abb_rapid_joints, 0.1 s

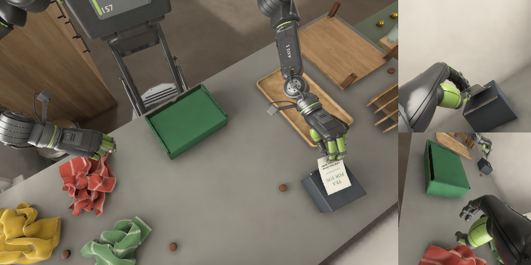R joints 46 72 -58 115 96 -49 -33, 404 -229 124, 3 8 -100, 43 90 8, 31, tips 15 23 124, 24 70 125, 6 70 125, -10 40 66, -21 39 59. L joints 53 48 -71 67 -53 -22 127, 712 364 127, 74 2 -67, -67 0 -74, 0, tips 15 -42 123, 23 -53 124, 6 -55 124, -10 -41 57, -22 -41 52. Torso joints 409. Base. Camera 740 -12 741, -38 11 -92, 40 91 -6
T_ROB_R: MoveAbsJ [45.8,72.3,-57.6,115.4,96.2,-49.2,-33.2], vmax, fine, tool0;
T_ROB_R: g_MoveTo 31.4;
T_ROB_R: Set_thumb [15.3,23.4,124.2];
T_ROB_R: Set_index [23.5,69.9,125.4];
T_ROB_R: Set_middle [6.1,69.7,125.4];
T_ROB_R: Set_ring [-9.6,39.8,66.0];
T_ROB_R: Set_little [-21.5,39.1,59.4];
T_ROB_L: MoveAbsJ [53.1,47.9,-70.8,66.7,-52.5,-22.1,126.7], vmax, fine, tool0;
T_ROB_L: g_MoveTo 0.0;
T_ROB_L: Set_thumb [15.2,-41.9,123.0];
T_ROB_L: Set_index [22.8,-53.5,124.1];
T_ROB_L: Set_middle [6.1,-54.8,123.7];
T_ROB_L: Set_ring [-9.5,-41.0,56.8];
T_ROB_L: Set_little [-21.7,-41.1,51.6];
Set_torso [409.2];
Set_base [0.0,0.0,0.0];

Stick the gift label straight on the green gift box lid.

T_ROB_R: MoveAbsJ [45.8,72.2,-57.6,115.3,96.2,-49.3,-33.2], vmax, fine, tool0;
T_ROB_R: g_MoveTo 31.2;
T_ROB_R: Set_thumb [15.0,23.7,124.5];
T_ROB_R: Set_index [23.5,70.1,125.5];
T_ROB_R: Set_middle [6.1,69.8,125.5];
T_ROB_R: Set_ring [-9.6,39.8,66.1];
T_ROB_R: Set_little [-21.3,39.1,59.5];
T_ROB_L: MoveAbsJ [57.8,53.4,-76.1,75.0,-41.2,-24.8,119.6], vmax, fine, tool0;
T_ROB_L: Set_thumb [16.3,-47.1,121.3];
T_ROB_L: Set_index [22.2,-50.3,122.9];
T_ROB_L: Set_middle [5.7,-52.4,123.1];
T_ROB_L: Set_ring [-10.5,-41.7,56.0];
T_ROB_L: Set_little [-21.6,-41.7,50.9];
Set_base [0.1,0.0,0.0];
